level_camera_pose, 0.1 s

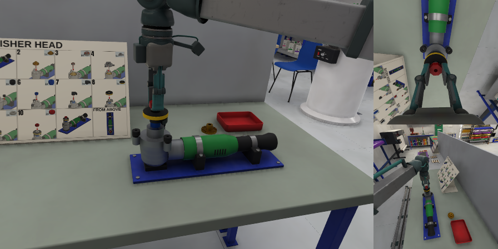R -57 217 561, 0 100 0, 36 0 -93, 27. Base. Camera 403, 3 44 90, 100 -7 0
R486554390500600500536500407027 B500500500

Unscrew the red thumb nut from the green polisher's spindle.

R486554390500600500587500451000
